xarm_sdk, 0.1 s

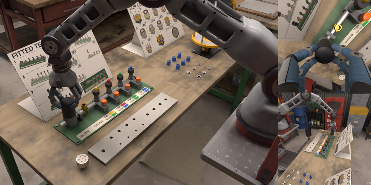R 850 282 920, -1 0 -100, -80 -60 0, 32, tips 19 -24 146, 18 24 146, -18 23 146, -18 -23 146. Base. Camera 162 734 1576, 48 -63 -61, -78 -63 3
arm.set_servo_cartesian([850.0, 282.2, 920.1, 179.7, 0.2, -53.2])
arm.set_gripper_position(218)
arm.move_thumb(18.8, -24.1, 145.7)
arm.move_index(18.4, 24.2, 145.9)
arm.move_middle(-18.4, 23.3, 145.9)
arm.move_ring(-18.4, -23.2, 146.0)
base.move(0.0, 0.0, 0.0)

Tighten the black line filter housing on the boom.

arm.set_servo_cartesian([850.9, 282.4, 921.1, 179.7, 0.2, -51.7])
arm.set_gripper_position(118)
arm.move_thumb(18.3, -16.6, 143.7)
arm.move_index(18.9, 13.2, 142.9)
arm.move_middle(-17.9, 12.8, 142.9)
arm.move_ring(-17.9, -12.2, 143.0)
